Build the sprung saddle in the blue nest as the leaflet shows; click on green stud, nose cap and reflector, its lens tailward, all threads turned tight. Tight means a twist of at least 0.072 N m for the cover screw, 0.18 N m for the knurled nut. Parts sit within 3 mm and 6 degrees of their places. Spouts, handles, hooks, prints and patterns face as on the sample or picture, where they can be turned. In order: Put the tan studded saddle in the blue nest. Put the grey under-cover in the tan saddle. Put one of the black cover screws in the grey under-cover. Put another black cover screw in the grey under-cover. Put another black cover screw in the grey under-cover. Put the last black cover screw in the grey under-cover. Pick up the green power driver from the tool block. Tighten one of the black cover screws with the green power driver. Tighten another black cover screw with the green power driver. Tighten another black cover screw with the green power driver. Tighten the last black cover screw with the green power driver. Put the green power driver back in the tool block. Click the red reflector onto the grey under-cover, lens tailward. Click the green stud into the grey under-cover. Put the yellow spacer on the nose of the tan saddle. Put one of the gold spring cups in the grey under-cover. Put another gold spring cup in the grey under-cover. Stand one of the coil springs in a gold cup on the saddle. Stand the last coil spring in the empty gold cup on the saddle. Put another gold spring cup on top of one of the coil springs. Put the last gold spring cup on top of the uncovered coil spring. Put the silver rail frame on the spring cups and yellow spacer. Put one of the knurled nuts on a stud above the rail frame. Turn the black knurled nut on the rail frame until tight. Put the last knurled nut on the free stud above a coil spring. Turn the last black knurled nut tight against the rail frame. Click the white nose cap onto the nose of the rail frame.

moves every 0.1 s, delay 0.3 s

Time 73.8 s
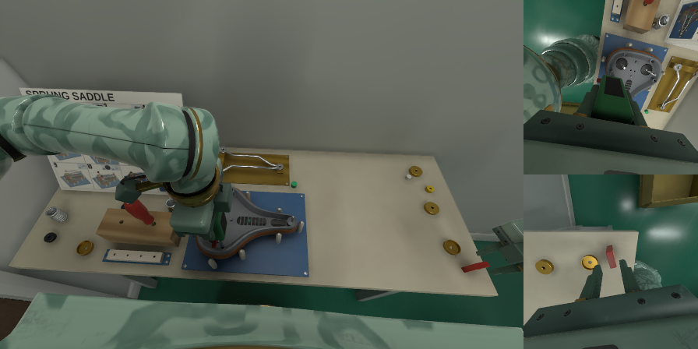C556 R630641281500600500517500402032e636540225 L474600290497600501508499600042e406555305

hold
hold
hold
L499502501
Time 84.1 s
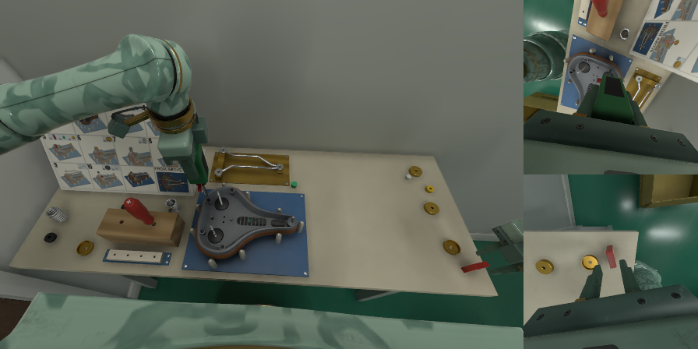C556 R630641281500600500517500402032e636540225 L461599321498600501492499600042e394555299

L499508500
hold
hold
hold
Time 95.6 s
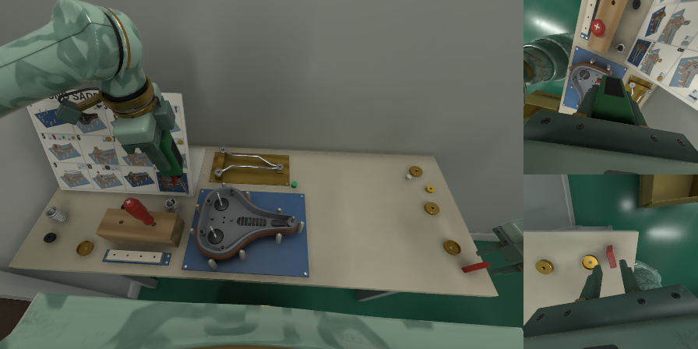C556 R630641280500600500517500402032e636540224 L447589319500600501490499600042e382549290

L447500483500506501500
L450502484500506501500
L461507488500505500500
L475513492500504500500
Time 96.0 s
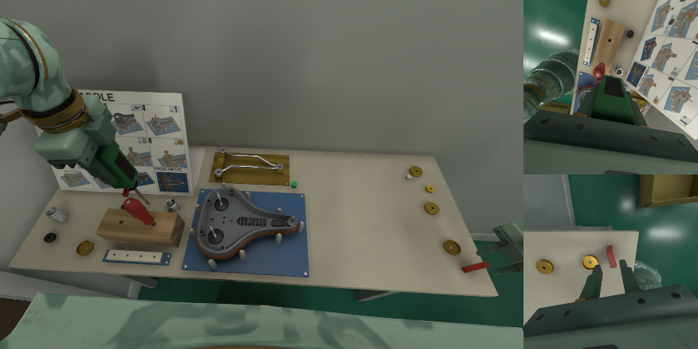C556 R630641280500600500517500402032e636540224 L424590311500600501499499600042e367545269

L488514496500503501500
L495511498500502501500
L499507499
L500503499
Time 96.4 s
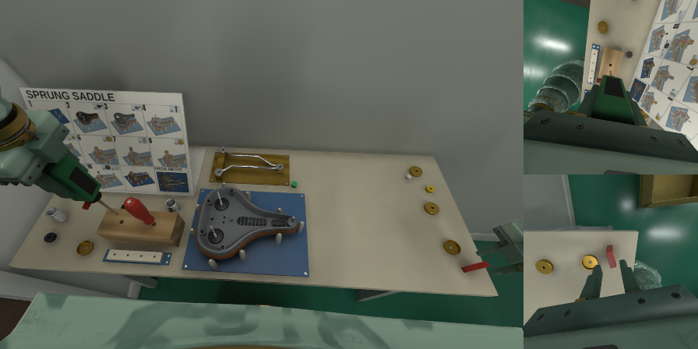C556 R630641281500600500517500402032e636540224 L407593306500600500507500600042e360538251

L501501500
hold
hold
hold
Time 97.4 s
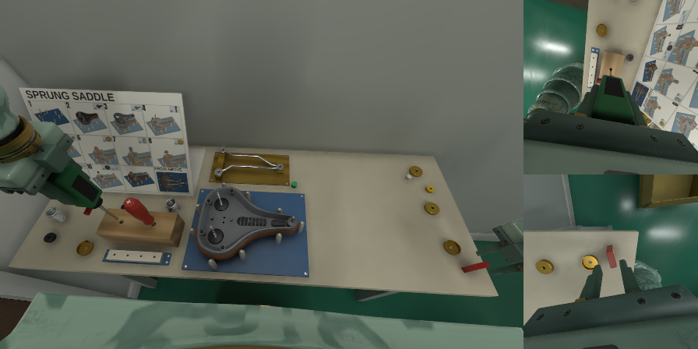C556 R630641280500600500517500402032e636540224 L406597305499600500509500600042e360538250

L500511499
L500510500
L500511500
L500514499
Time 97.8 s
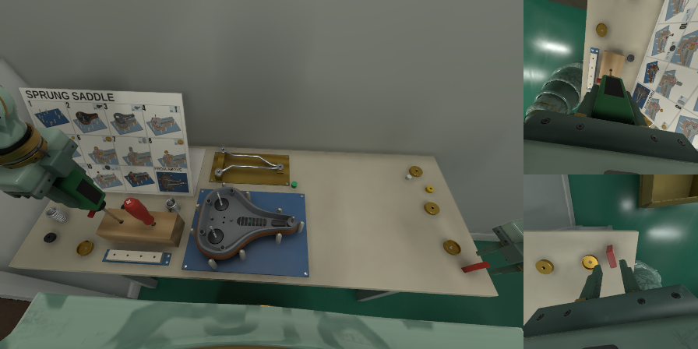C556 R630641280500600500517500402032e636540224 L406601305499600500509500600042e360538250

L500518499
L500520500
L500520500
L500515499
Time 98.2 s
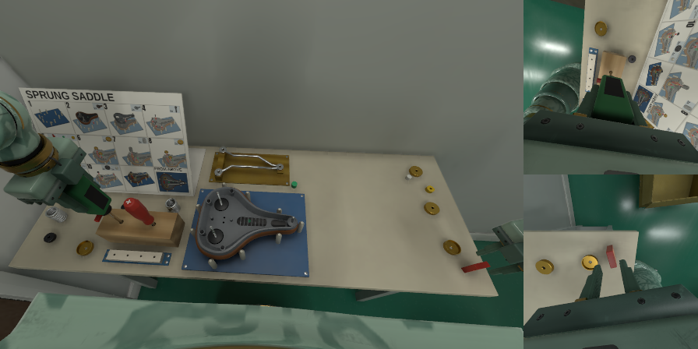C556 R630641280500600500517500402032e636540224 L406608305499600500509500600042e360540251

L500509499
L500505500
L500502500
hold
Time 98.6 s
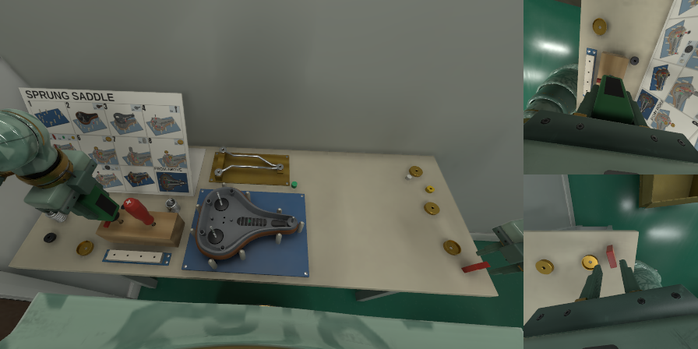C556 R630641280500600500517500402032e636540224 L406616305499600500509500600042e361542252

hold
hold
hold
L500500500500500500515
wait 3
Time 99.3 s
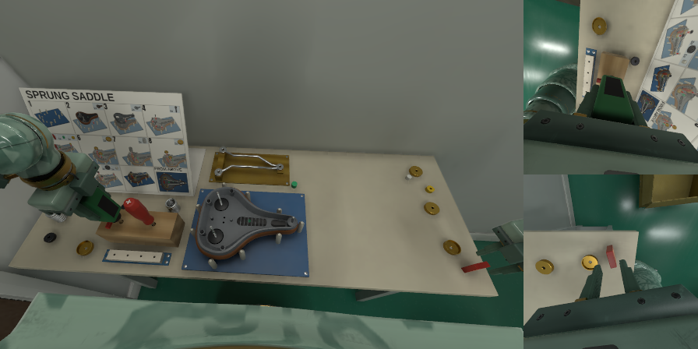C556 R630641280500600500517500402032e636540224 L406617305499600500509500600042e361543252

R501503499500499500500 L500496499
R502508498500498501500 L500488499
R503513498500498501500 L499476500
R502516499 L500463500
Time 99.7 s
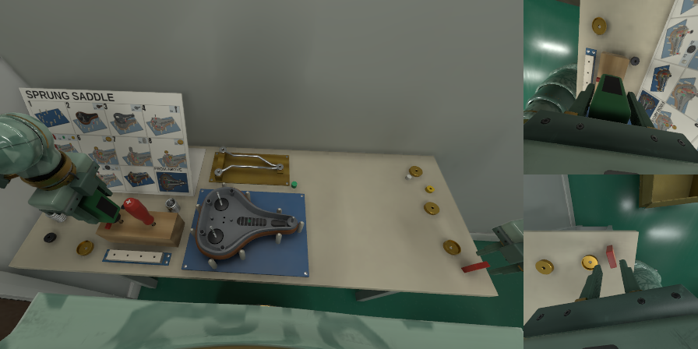C556 R630641280500600500517500402032e636540224 L406617306499600500509500600057e361543253

R500515500500499500500 L500454499
R500511500 L499450499
R500506500 L492462496499500500497
R500503500 L478486491499500500497
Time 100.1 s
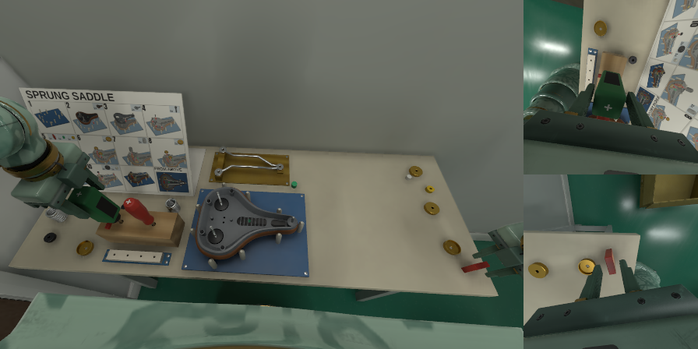C556 R631646280499600500520500402032e636541227 L406607306499600500509500600057e360540251

R500502500 L468509487
L465525486500499500500
R500500499500500500475 L467534487
L470539488
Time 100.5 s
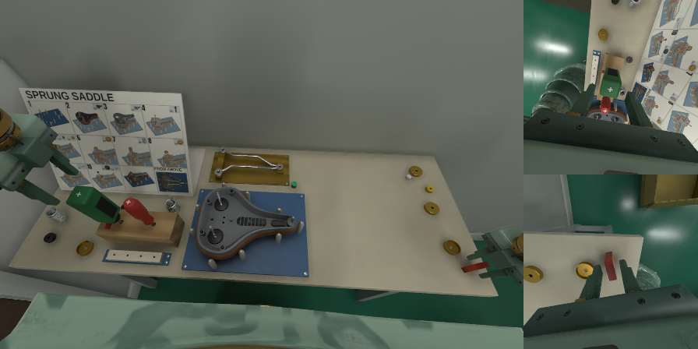C556 R631649280499600500520500402032e636542230 L401593304499600500509500600054e359534245

L475542490
L480544492
L484547494501499500500
L489548496
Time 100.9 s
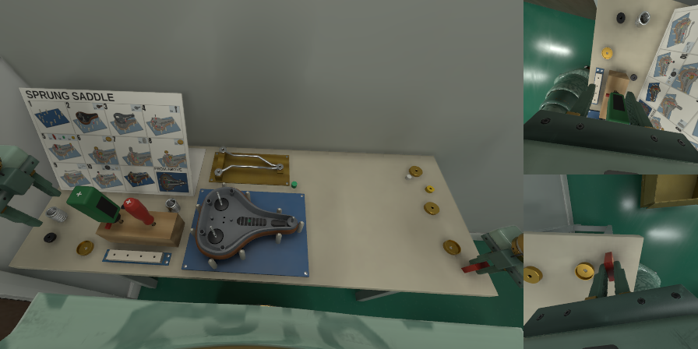C556 R631650280499600500521500402012e636542230 L387606298500600499508501600054e359528236

R500495500500501500500 L493548497
R499487500500502500500 L496546498
R489482502500505500500 L498539499
R471482505500510500500 L499528499500499501500
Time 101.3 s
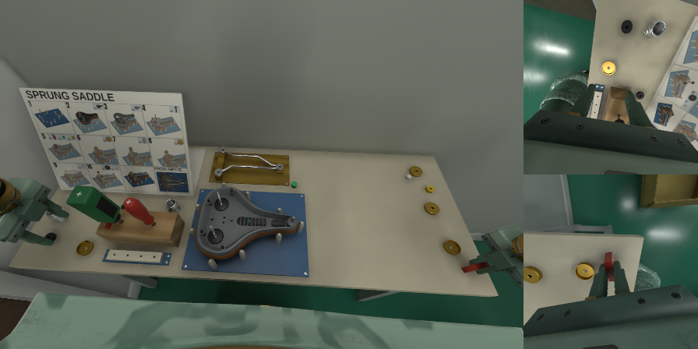C556 R631650280499600500521500402012e636542230 L380627295500600500507500600054e359531239

R456485507500514500500 L500518500
R450488508500515500500 L500511501
R448490508499515500500 L500507500
R447490508499515500500 L500504500
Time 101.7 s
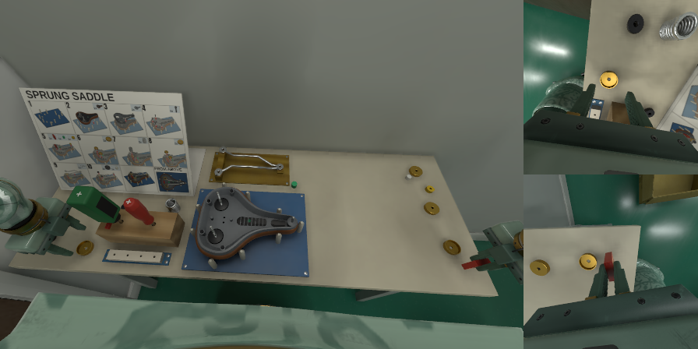C556 R625643281499600500512500401012e636540227 L379644294499600500507501600054e359540245

R447490509500514500500
R447490509500515500500e494504537 L500500500
R447490509500515501500
R448489509500515500500
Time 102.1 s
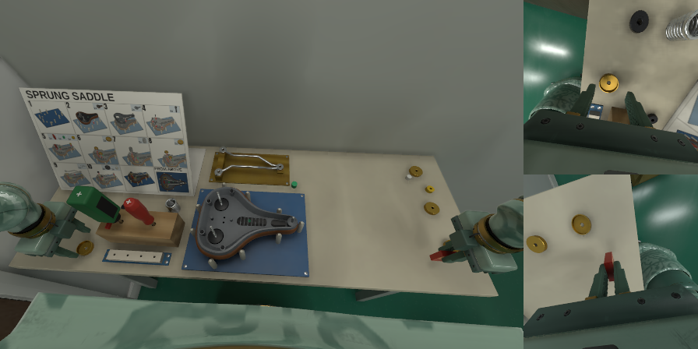C556 R603639285500600500490500401012e636542235 L379648294499600500507500600054e360542247

R447490508500515500500
R447490508500515500500
R447490509500515501500
R448490509500515501500
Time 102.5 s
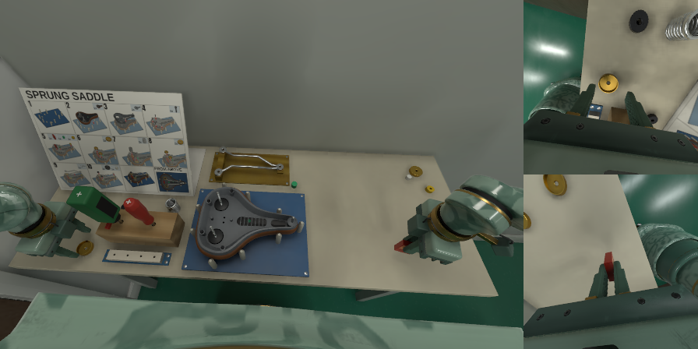C556 R580634289500600500468500405012e632544252 L379648294499600500507500600054e360542247

R448490509500515500500
R448490509500515500500
R447490508500514500500
R448489508500514500500
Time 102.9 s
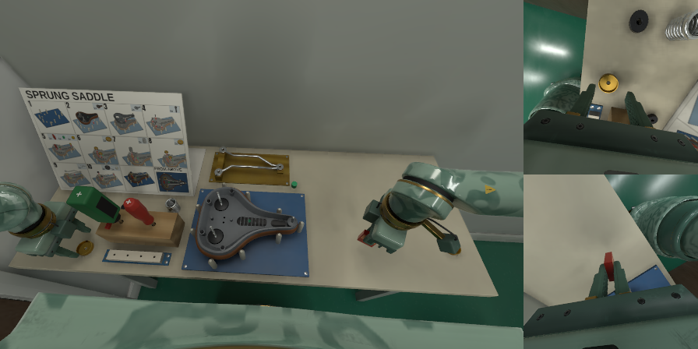C556 R557630293500600500448500415012e622549271 L379648294499600500507500600054e360542247

R448489509500515501500
R448490509500515501500
R448490509500514500500
R447490509501514500500
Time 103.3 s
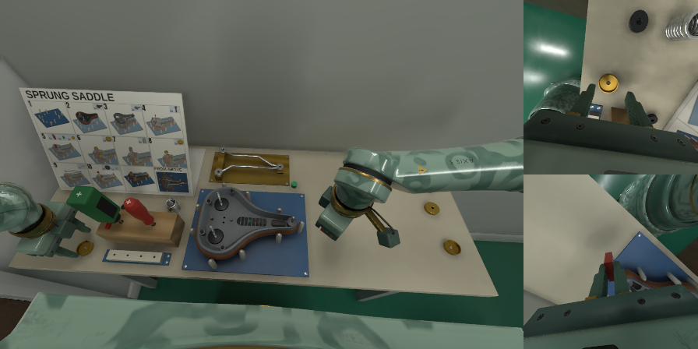C556 R534625297501600500430500428012e604554289 L379648294499600500507501600054e360542247

R447490509501515501500
R448490508500515501500
R447489508500515500500
R448489509501514500500
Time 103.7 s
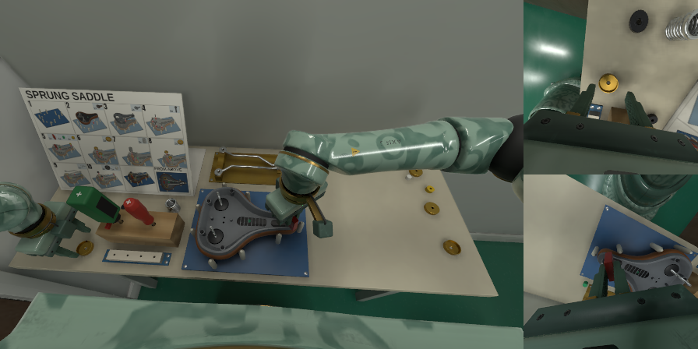C556 R511621301500600500416500446012e583557299 L379648294499600500507501600054e360542247

R448492509501515501500
R450497509500516501500
R455507508500517500500
R464520506501517500500
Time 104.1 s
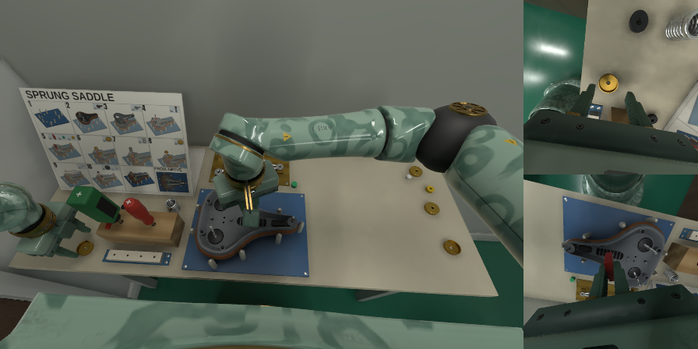C556 R487617305501600500406501466012e560557303 L379648294499600500507501600054e360542247

R476528504501515501500e474514489
R488528503501511501500e487512492
R496523502501508501500
R500516501501505500500
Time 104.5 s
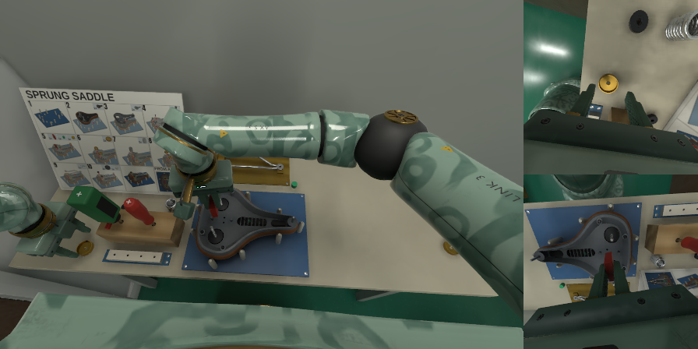C556 R468620308501600499400501491012e540560300 L379648294499600500507500600054e360542247

R501509501500503500500
R501506500
R501503500
hold
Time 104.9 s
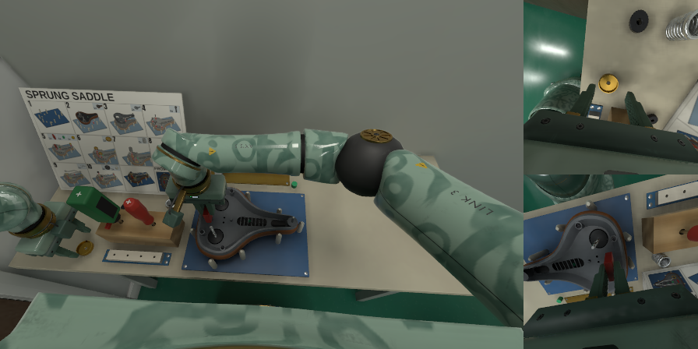C556 R464629308500600500400500504012e536565297 L379648294499600500507500600054e360542247

hold
hold
hold
hold
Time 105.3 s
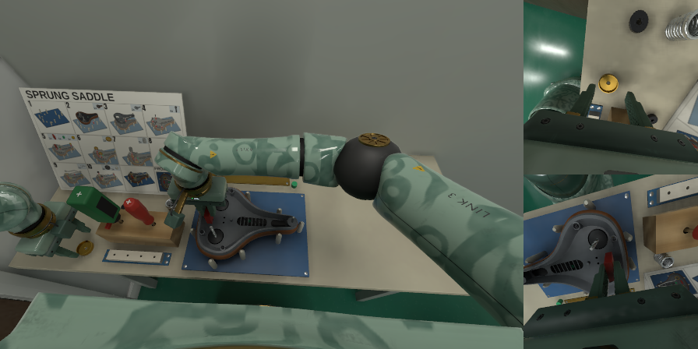C556 R464631309500600500400500505012e536566297 L379648294499600500507500600054e360542247

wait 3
R500503500501501500500
R500507501502501500500
R500509501
R500509500
R500508500
R500507500
R500508500
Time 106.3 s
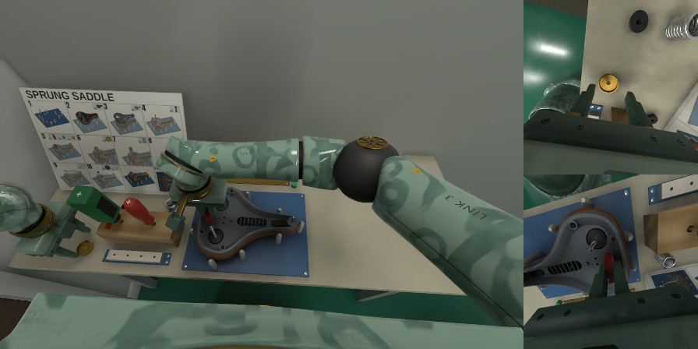C556 R464634309500600502400500506012e535567296 L379648294499600500507500600054e360542247

R500511500
R500513500
R500515500
R500515500499501501500
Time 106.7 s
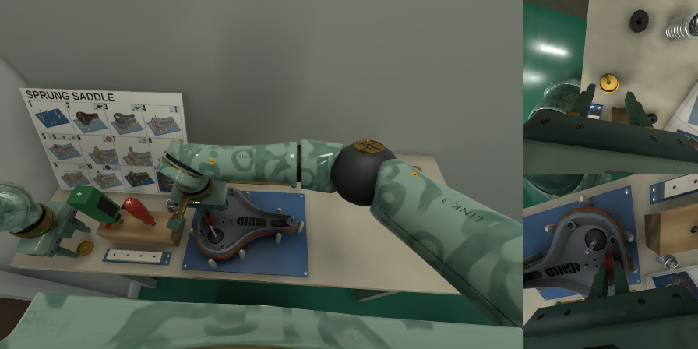C556 R464635309500600502400500506012e534568296 L379648295499600500507500600054e360542247

hold
R500511500
R500508500
R500505500
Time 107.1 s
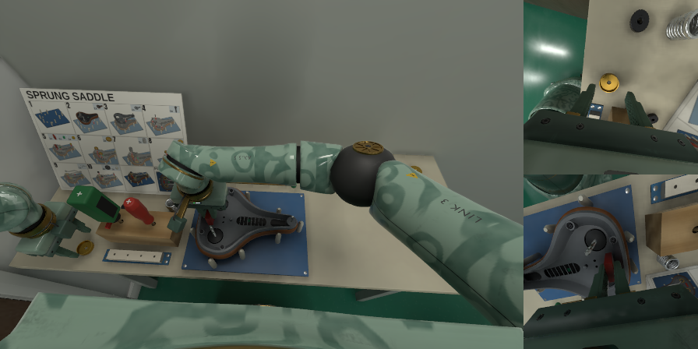C556 R464636310500600502400500506012e534568296 L379648295499600500507500600054e360542248

R500503500
R500503500500500500500
hold
hold
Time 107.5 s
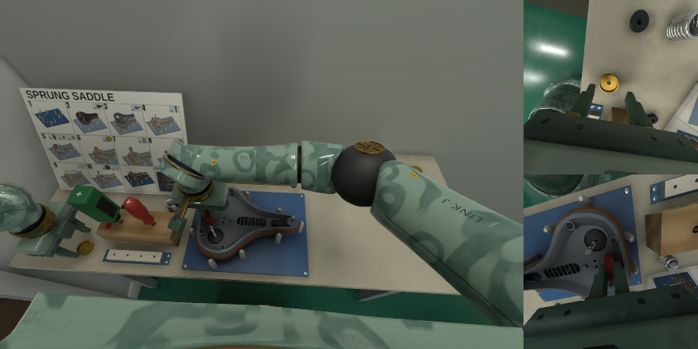C556 R464636309500600502400500506012e535568296 L379648294499600500507500600054e360542247

R500500500
hold
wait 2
R500500500500500500510
R500500500500500500507
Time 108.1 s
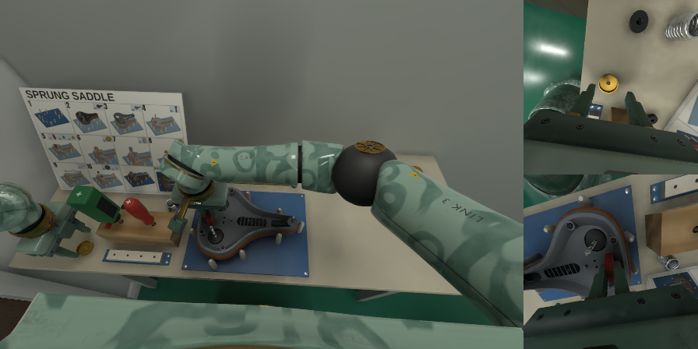C556 R464636309500600502400500506012e535568296 L379648294499600500507500600054e360542247

hold
hold
R500497499
R500491500
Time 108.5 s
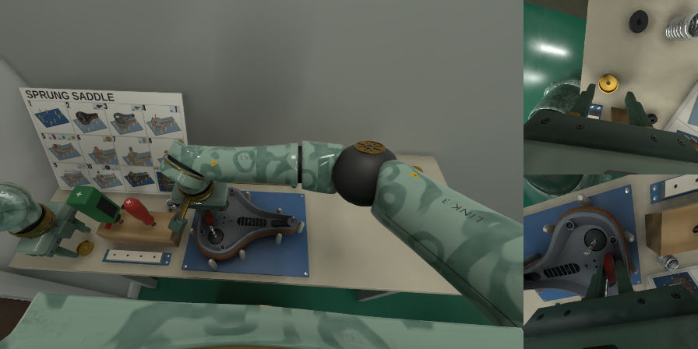C556 R464636309500600502400500506019e535568296 L379648294499600500507500600054e360542247

R501480501499498500500
R503466501499494500500
R511462505500489500513
R526477514500486500500
R539495522500485500500
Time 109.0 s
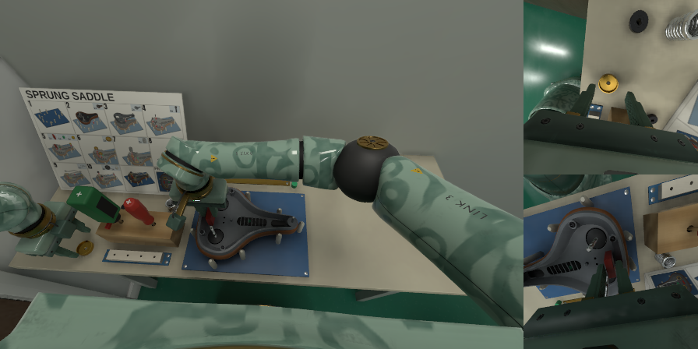C556 R464632309500600501400500505019e536566297 L379648294499600500507500600054e360542247

R545507526500486500500
R545511526499487500500
R544512525499488500500
R545512526500488500500
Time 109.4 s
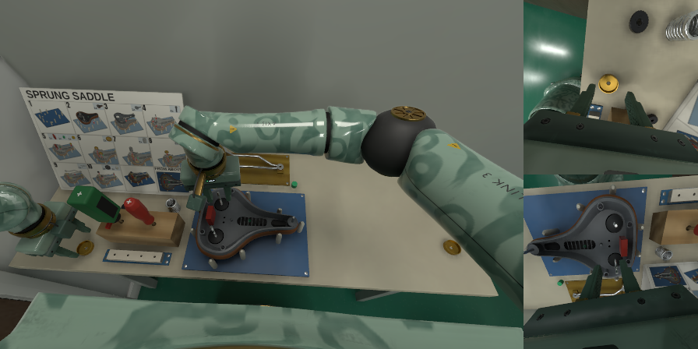C556 R475622315499600501401500486032e546558302 L379648294499600500507500600054e360542247

R546512525500488500500
R545512525500487500500
R545513526501487500500
R543516525501487500500
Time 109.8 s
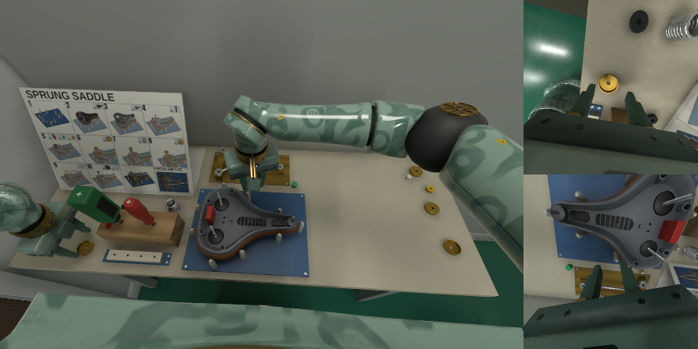C556 R494627326499600500406500467032e562558303 L379648294499600500507500600054e360542247

R538522522500487500500
R530527517500487499500
R518527510500490499500
R509522505500493500500
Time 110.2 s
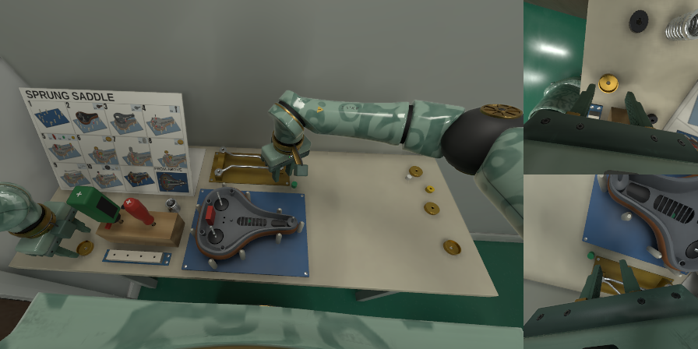C556 R514633338499600501414500449032e574558301 L379648294499600500507500600054e360542247

R502515501501495500500
R500510500501497500500
R500506499
R500503500
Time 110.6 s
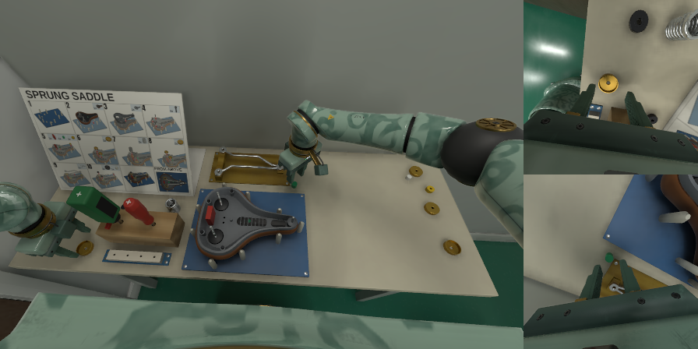C556 R523645343500600500423500437032e575562300 L379648294499600500507500600054e360542247

hold
hold
hold
hold
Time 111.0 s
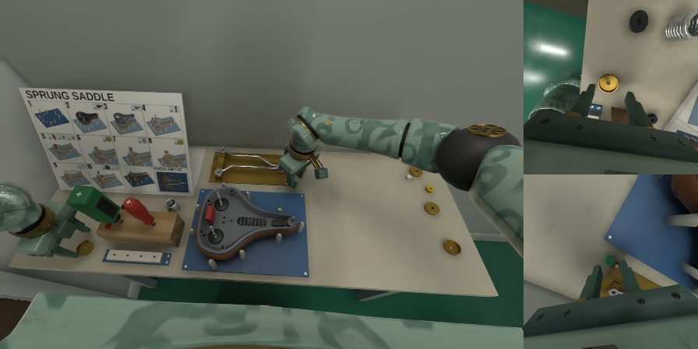C556 R523648343500600500424500434032e574564299 L379648294499600500507500600054e360542247

hold
R501506500500499500500
R501512500
R501514499
R500512499
R500507500
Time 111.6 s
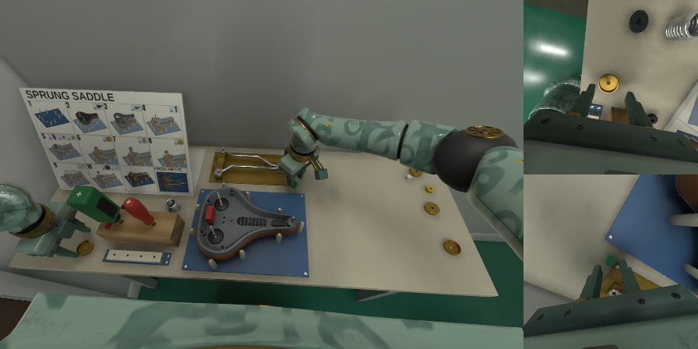C556 R523650343500600500425500434032e574565299 L379648294499600500507500600054e360542247

R500504500
R500502500
hold
hold
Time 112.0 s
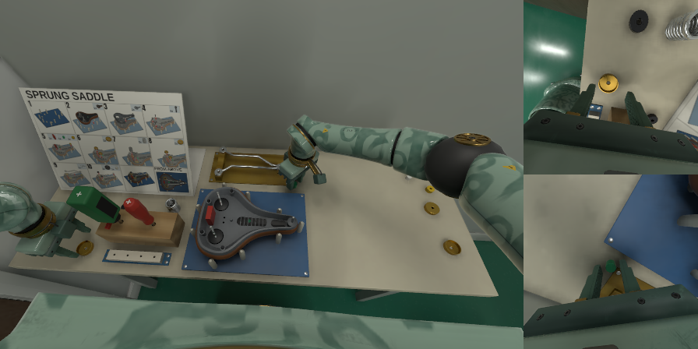C556 R523654343500600500425500434032e572567298 L379648294499600500507500600054e360542247

R500500499500500500478
hold
hold
hold
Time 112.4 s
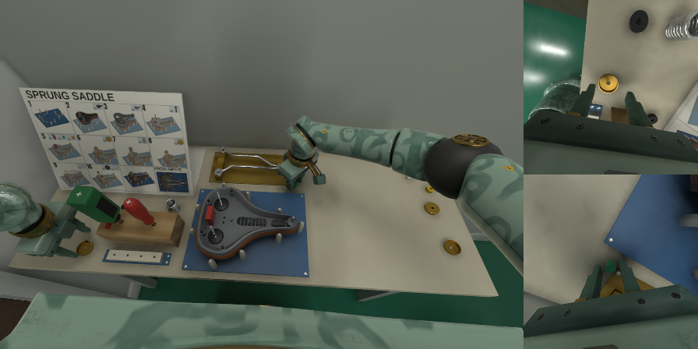C556 R523654343500600500425500434026e571568298 L379648294499600500507500600054e360542247

R501498500
R501492500
R499484499
R496472496e509488503
R491463493
R480468484
